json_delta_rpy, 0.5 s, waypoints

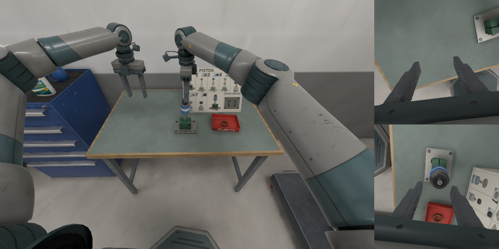R 720 101 1024, 0 -1 -100, 99 12 0, 59. L 680 350 1035, 0 0 -100, -1 -100 0, 70. Base. Head 8 45. Camera 137 15 1413, 69 10 -71, 14 -99 0

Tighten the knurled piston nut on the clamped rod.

{"right": {"position": {"x": -30.0, "y": -59.9, "z": 37.6}, "rotation": {"roll": 0.0, "pitch": 0.2, "yaw": 0.0}}, "left": {"position": {"x": 0.1, "y": -1.1, "z": 0.3}}, "head": {"pan": 0.0, "tilt": -0.1}}
